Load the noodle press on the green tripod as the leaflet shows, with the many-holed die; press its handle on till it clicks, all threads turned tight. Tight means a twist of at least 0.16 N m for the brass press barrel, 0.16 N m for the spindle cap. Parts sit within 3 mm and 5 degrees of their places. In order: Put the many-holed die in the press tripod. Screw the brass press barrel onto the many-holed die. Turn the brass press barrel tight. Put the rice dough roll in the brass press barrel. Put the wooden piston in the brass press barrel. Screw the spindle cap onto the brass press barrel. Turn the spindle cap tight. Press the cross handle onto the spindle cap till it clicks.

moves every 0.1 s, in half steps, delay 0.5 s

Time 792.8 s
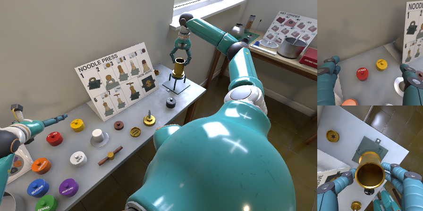C547 R537626460500600500598500482050t500465645i512532646m488533647e593584413 L396623340477560577596500529126t500575645i512426647m488426647e416617227

Rt500498500i500502500m500502500
Rt500497500i500503500m500503500
Rt500497500i500503500m500503500
Rt500495500i500506500m500505500
Rt500497500i500506500m500504500
R500496500i500504500
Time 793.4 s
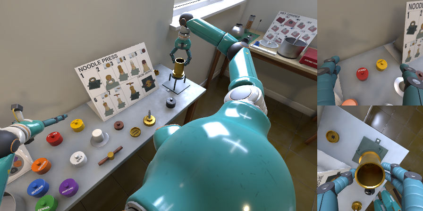C547 R537626460500600500598500479052t500464645i512532647m488534647e593584413 L396623340477560577596500529126t500575645i512426647m488426647e416617227

R500476500
R497452497
R486430484499498502500e490466499
R472422467499492504500e490450497
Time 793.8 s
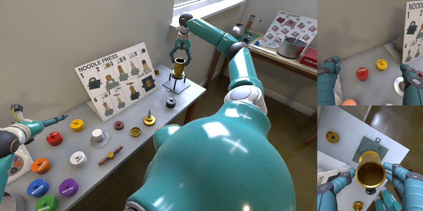C547 R537626460500600500598500478060t500461645i512536647m488538647e593584413 L396623340477560577596500529126t500575645i512426647m488426647e416617227

R453444445499472512500e501460496
R434482425497452520500e509488496
R424510414498444522500
R421522411500446523500
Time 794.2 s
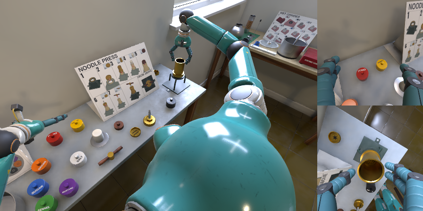C547 R537620460500600500598500478064t500459645i512540647m488540647e592582413 L396623340477560577596500529126t500575645i512426647m488426647e416617227

R420530409502450523500
R420530407501450525500
R420530407503452526500
R420530409508452525500
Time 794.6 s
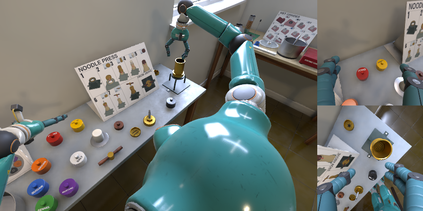C547 R527609448492600498600508498064t500459645i512540647m488540647e592575412 L396623340477560577596500529126t500575645i512426647m488426647e417617227

R422530409509452526500
R420530409511454526500
R420528409513454527500
R420528409513454527500
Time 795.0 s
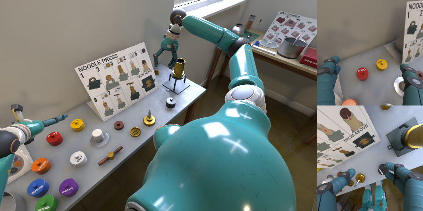C547 R509615429476597494590524536064t500459645i512540647m488540647e591580413 L396623340477560577596500529126t500575645i512426647m488426647e417617227

R422530409515456527500
R422530409517458528500
R422528409521458529500
R420528409523458529500
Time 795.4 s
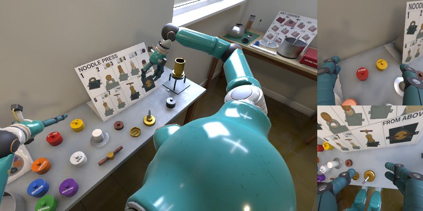C547 R491621409462592491566534566064t500459645i512540647m488540647e585588415 L396623340477560577596500529126t500575645i512426647m488426647e417617227

R420528407522460531500
R422530409523462529500
R425532412525466528500
R426534415525468528500e433540471
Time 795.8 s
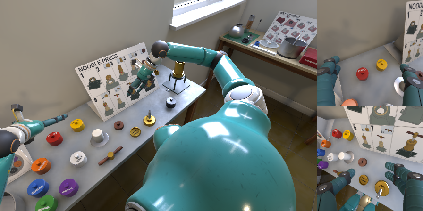C547 R473627390448584486534535588064t500459645i512540647m488540647e573598415 L396623340476560577596500529126t500575645i512426647m488426647e417617227

R439542429522472525500e450540471
R454550448519478522500e468542474
R473548470511488513500
R489540489
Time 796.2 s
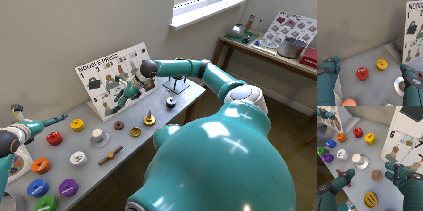C547 R455634370436575483499521598064t500459645i512540647m488540647e558608411 L396623340476560577596500529126t500575645i512426647m488426647e417617227

R497522497
R500510500500500500500
hold
hold
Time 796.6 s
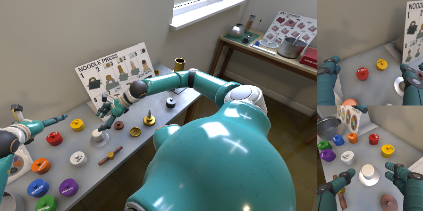C547 R441642354427565480476502597064t500459645i512540647m488540647e546617405 L396623340477560577596500529126t500575645i512426647m488426647e416617227

Rt500504500i500496500m500496500
R502504501t500505500i500495500m500495500
R502508499i500495500
R503510497t500504500i500495500m500495500
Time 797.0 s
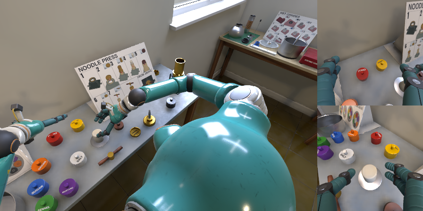C547 R440648353426564480474500597064t500459645i512540647m488540647e546621403 L396623340476560577596500529126t500575645i512426647m488426647e416617227

R504510495t500505499i500496499m500495499
R501510496t500502500i500498500m500497500
R499512498t500507499i500494499m500494499
R496512499t500499500i500500501m500501500
R496510499m500501500
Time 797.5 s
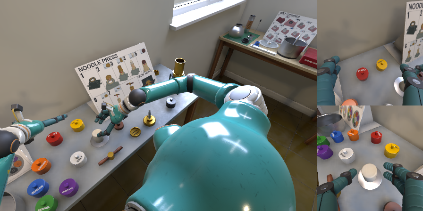C547 R440649353426564480474500597057t500463645i512536647m488537647e546622403 L396623340477560577596500529126t500575645i512426647m488426647e416617227

R496510499t500497501
R496510499i500501500
R496510499
R496510499
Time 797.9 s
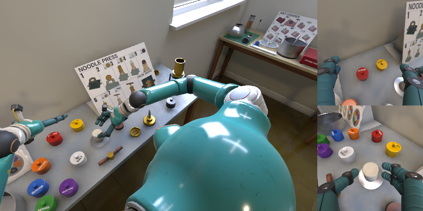C547 R440651352426564480474500597049t500467645i512533646m488532647e546623403 L396623340477560577596500529126t500575645i512426647m488426647e416617227

R496510499
R494510498
R494510498
R496510499
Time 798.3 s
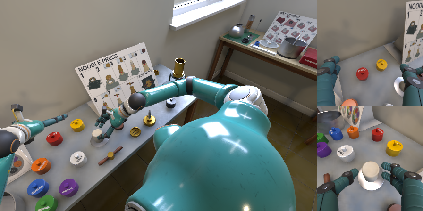C547 R439653352426564480474500597050t500466645i512533647m488533646e546624402 L396623340477560577596500529126t500575645i512426647m488426647e416617227

R496510499
R496510499
hold
hold
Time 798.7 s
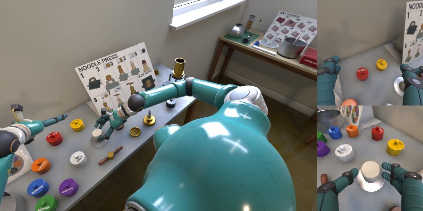C547 R438655351426564480474500597050t500466646i512533647m488533646e545626401 L396623340477560577596500529126t500575645i512426647m488426647e416617227

R500500500
hold
Rt500504500i500495500m500496500
Rt500505500m500495500
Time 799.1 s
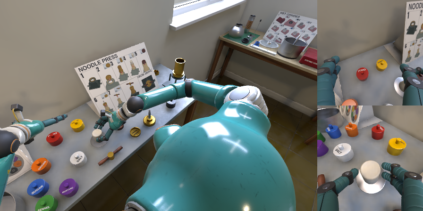C547 R437658351426564480474500597050t500466646i512533647m488533646e545627400 L396623340477560577596500529126t500575645i512426647m488426647e416617227

Rt500505500i500495500
Rt500505500i500495500m500495500
Rt500503499i500497499m500498499
Rt500503499i500497499
Rt500505499i500495499m500497500
hold
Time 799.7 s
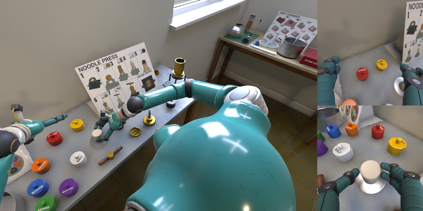C547 R437658351426564480474500597044t500469646i512530647m488530646e545627400 L396623340477560577596500529126t500575645i512426647m488426647e416617227

Rt500504499
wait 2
R503478505m500498499
R511456513500502500500e505470518
R530442535499514496500e517460528
R549442555499524489500
R562448574499530487500
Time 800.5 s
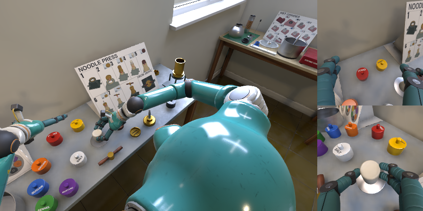C547 R437658351426564480474500597038t500472645i512527647m488526647e545627400 L396623340477560577596500529126t500575645i512426647m488426647e416617227

R570454582499532489500
R575458588498534491500e568458532
R575460588498534491500e569454528
R575460588500534492500e569454521
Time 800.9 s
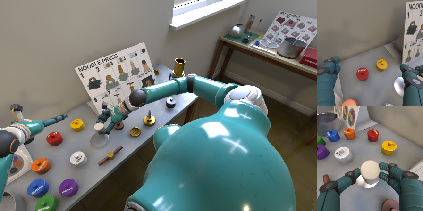C547 R442648356426566485481501598037t500472645i512527647m488526646e547622403 L396623340477560577596500529126t500575645i512426647m488426647e416617227

R575462588500536492500e570454518
R575462588500536492500e571452512
R575460588500536494500e573452508
R575460588501536496500e574450502
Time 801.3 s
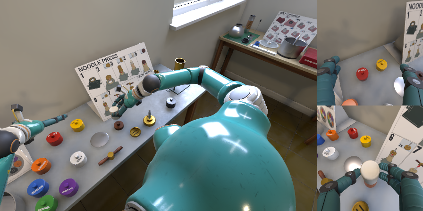C547 R457638374430571502505502600037t500472645i512527647m488526646e559614410 L396623340477560577596500529126t500575645i512426647m488426647e416618227

R575464588501534496500e573450498
R573458589502534499500e573448491
R575462590504536499500e570450487
R575460588504536499500e568448482
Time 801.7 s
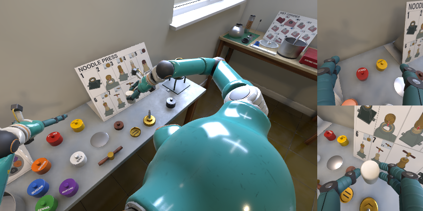C547 R474630393436575519531501595037t500472645i512526647m488526646e575604414 L396623340477560577596500529126t500575645i512426647m488426647e417617227

R574462585504536499500e560450479
R573460587506536502500
R573462587505534504500
R575462588507534504500
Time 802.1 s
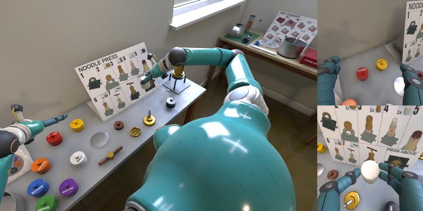C547 R491621413445575536554500584037t500472645i512526647m488526646e591593413 L396623340477560577596500529126t500575645i512426647m488426647e416618227

R575462588507536504500
R574462585509534507500
R570464582509532507500
R562472574509528505500
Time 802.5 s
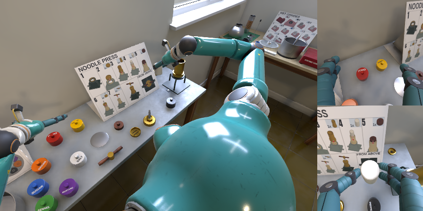C547 R508613432456574552575498567037t500473645i512526647m488526646e605582408 L396623340477560577596500529126t500575645i512426647m488426647e416617227

R553484563507524504500
R538502542505516504500
R523516523503510503500
R507514510
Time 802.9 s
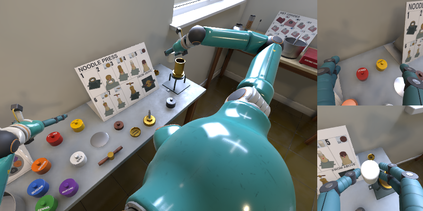C547 R524605451468569565589499546037t500473645i512526647m488526646e616571401 L396623340477560577596500529126t500575645i512426647m488426647e416617227

R501506502
hold
hold
R508508486
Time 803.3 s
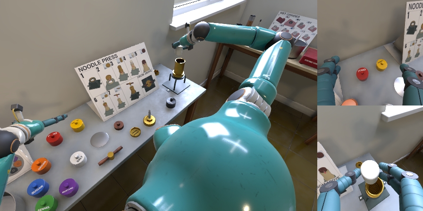C547 R534603462476565572595500532036t500473645i512526647m488526646e619566397 L396623340477560577596500529126t500575645i512426647m488426647e416617227

R516516473
R516518473t500503500m500498500
R512518480
R507520491
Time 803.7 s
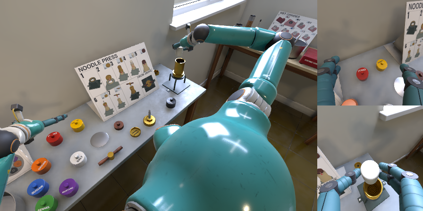C547 R535604463477564573595500530036t500473645i512526647m488526646e619566397 L396623340477560577596500529126t500575645i512426647m488426647e416617227

R501518498m500498499
R500516500
R500516500
R500516500
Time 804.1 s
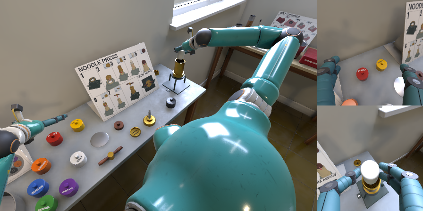C547 R538607459477564573595500530036t500473645i512526647m488525646e621560393 L396623340477560577596500529126t500575645i512426647m488426647e416617227

R500516500
R501514498
R501514498
hold
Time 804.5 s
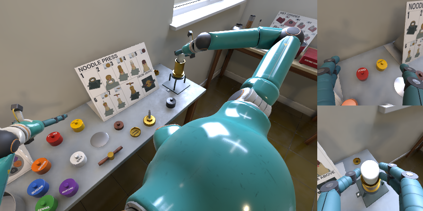C547 R538611458477564573595500530036t500473645i512526647m488525646e621559393 L396623340477560577596500529126t500575645i512426647m488426647e416617227

hold
hold
Rt500495501i500504501m500504501
hold
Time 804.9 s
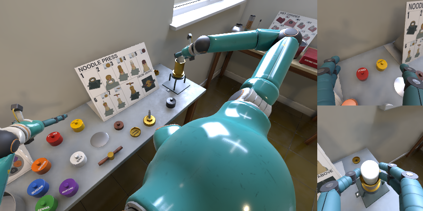C547 R538615458477564573595500530036t500473645i512526647m488525646e621561393 L396623340477560577596500529126t500575645i512426647m488426647e416617227

Rt500495501
Rt500496500i500503500m500503500
Rm500503501
Rt500498500m500503501
Rt500497500i500502500m500504501
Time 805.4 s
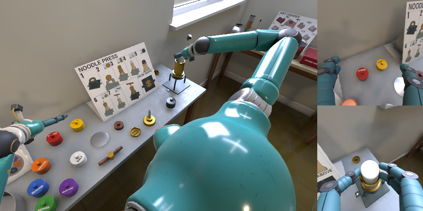C547 R538615458477564573595500530039t500471646i512527647m488526646e621561394 L396623340477560577596500529126t500575645i512426647m488426647e416617227

Ri500502500
Rm500502500
Rt500497500i500502500m500502500
Ri500502500
hold
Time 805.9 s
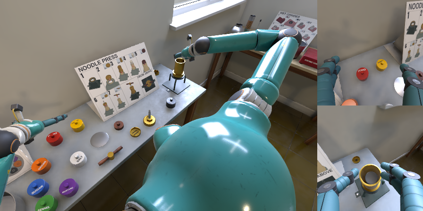C547 R538615458477564573595500530050t500465646i512531647m488532647e621561393 L396623340477560577596500529126t500575645i512426647m488426647e416617227

R498498499t500499499i500505499m500504499
R497478497t500499499
R490458491499498498500
R469456469495492488500t500499500
R445474443490484476500e464574554
R427504428485478471500e434596573 Le501502498
R419530419484474468500
R418540415485472471500
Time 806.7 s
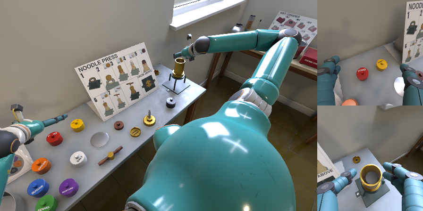C547 R538614458477564573595500530058t500462646i512536647m488536647e621561393 L396623340477560577596500529126t500575645i512426647m488426647e416617227

R418544415485472473500
R420542415483472472500
R420544415482472474500
R420546415482470476500e390514513
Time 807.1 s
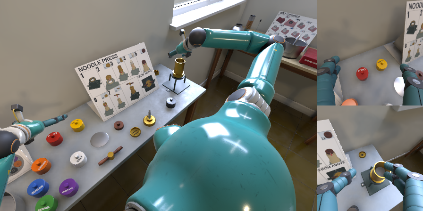C547 R528609447479572566591489541060t500461646i512538646m488538647e614573403 L396623340477560577596500529126t500575645i512426647m488426647e416618227

R420546415482470476500e398488507
R421542418481468478500e401488499
R419546417481468480500e402490493
R421546418480468484500e404500486
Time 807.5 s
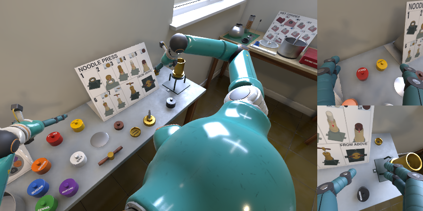C547 R510618428483584552576478561060t500461646i512538646m488538647e590588414 L396623340476560577596500529126t500575645i512426647m488426647e416617227

R421544418480466484500e404516479
R422544416479466486500e404528471
R419544417479466488500e408530464
R421548418479468488500e412530457
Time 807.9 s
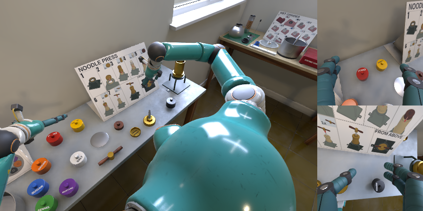C547 R492628410489592537555475579060t500461646i512538646m488538647e567589415 L396623340476560577596500529126t500575645i512426647m488426647e416617227

R426550423482470491500
R441554436483472493500
R457556453485478496500
R474552474490488497500
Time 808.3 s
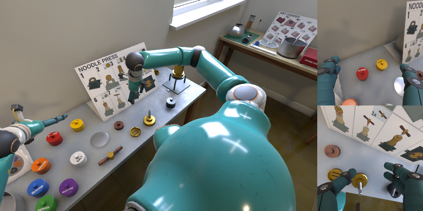C547 R475638391494598520531483593060t500461646i512538646m488538647e545591411 L396623340477560577596500529126t500575645i512426647m488426647e416618227

R489542489
R497524497499498502500
hold
hold
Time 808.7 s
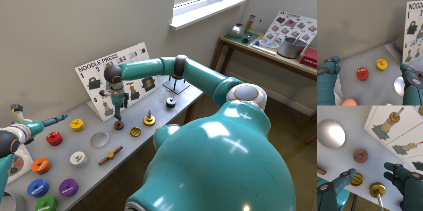C547 R459649374499600504508496600060t500461646i512538646m488538647e528598402 L396623340476560577596500529126t500575645i512426647m488426647e417617227

hold
R500500500
R499504498t500504500i500497500m500497500
R497506495t500503500m500498500
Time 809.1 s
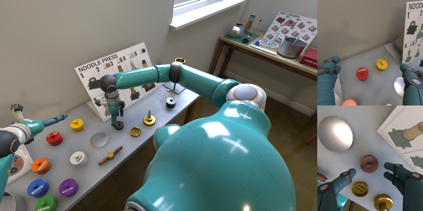C547 R456658371501600500502500600060t500461646i512538646m488538647e525603398 L396623340477560577596500529126t500575645i512426647m488426647e417617227

R497510495t500504500m500497500
R497510497t500501500i500500501m500499500
R499512498i500499500
R501510498t500499500
R500512500i500499500
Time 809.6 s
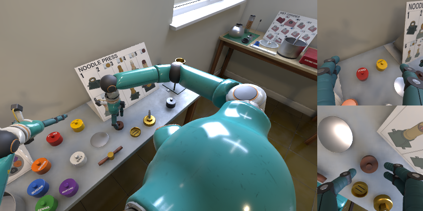C547 R456658371500600500502500600059t500461646i512538646m488537647e525603398 L396623340477560577596500529126t500575645i512426647m488426647e417617227

R500510500
R500510500
R500510500
R500512500
